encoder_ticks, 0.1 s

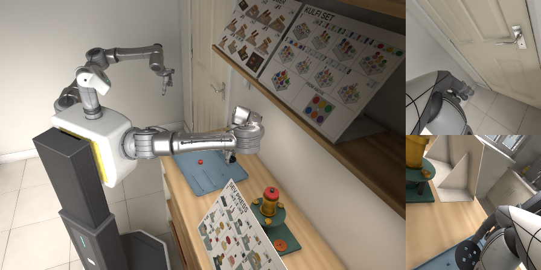R joints 68 83 -82 90 -69 105 23, 453 -446 150, 1 0 -100, -100 6 -1, 32, tips 13 17 134, 16 81 136, 7 49 68, -11 47 60. L joints 97 47 -71 92 -112 93 -97, 661 82 319, 0 0 -100, -94 -35 0, 104, tips 9 10 133, 25 -112 135, 6 -113 135, -11 -113 131. Torso joints 756. Base. Camera -556 -848 1083, 70 40 -59, 49 -87 1
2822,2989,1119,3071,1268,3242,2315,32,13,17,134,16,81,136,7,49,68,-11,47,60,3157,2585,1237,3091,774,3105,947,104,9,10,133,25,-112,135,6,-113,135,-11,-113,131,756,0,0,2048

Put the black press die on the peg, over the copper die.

2807,3084,1126,3126,1274,3255,2286,17,13,28,133,17,69,133,7,48,68,-11,47,60,3157,2585,1237,3092,774,3105,947,104,9,10,133,25,-112,135,6,-113,135,-11,-113,131,756,0,0,2048
